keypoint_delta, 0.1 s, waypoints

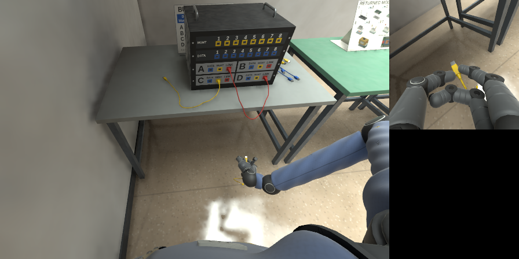R 321 949 538, 19 65 74, 81 32 -49, 0, tips 0 -8 169, 15 18 176, -15 -25 119. Base. Head -7 49. Camera 1400, 0 76 65, 100 0 0

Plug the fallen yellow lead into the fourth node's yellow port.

R499460500502500500502500500t500515490i500481493m500500500 B500500500
